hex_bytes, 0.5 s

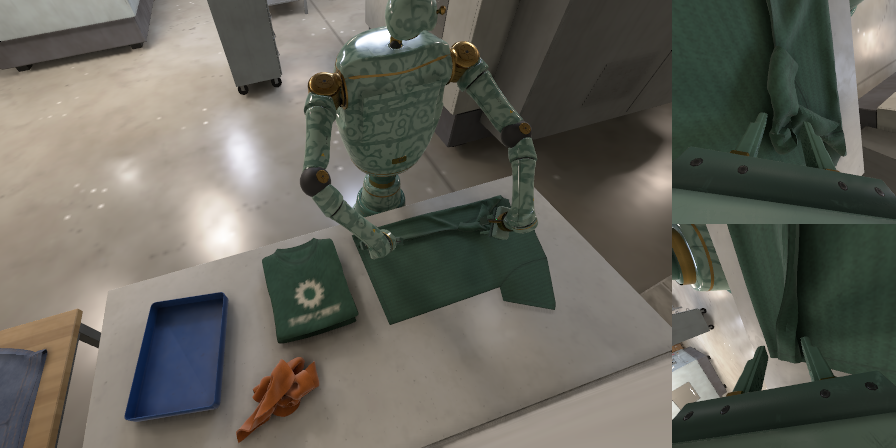R 49 1011 684, -18 79 59, 24 61 -75, 46. L 507 1010 732, -16 85 50, 29 -45 85, 46. Base. Camera 1853, -6 79 61, 100 7 0

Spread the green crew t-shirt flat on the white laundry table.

80292B6826ED7F780394C80E6A36B58EA78C749957800800800
